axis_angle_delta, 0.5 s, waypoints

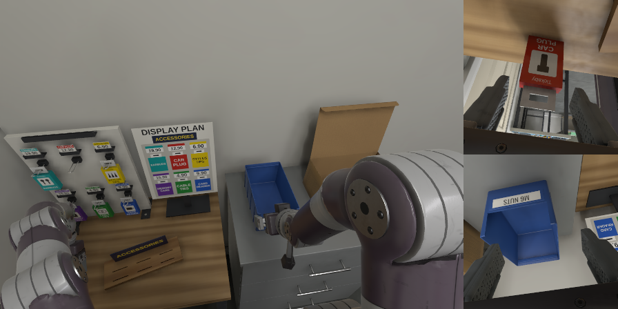R 370 -187 1049, 61 0 -80, 0 100 0, 94. L 363 475 841, -63 2 -78, -4 -100 1, 74. Base. Camera 24 -10 1646, 73 -10 -68, -14 -99 0

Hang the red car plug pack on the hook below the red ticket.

right position: 0.0 0.0 0.0
left position: -2.0 0.1 -2.6; rotation: 0.29 -0.87 0.39 0.2; gripper: 6.7
base: 0.0 0.0 0.0
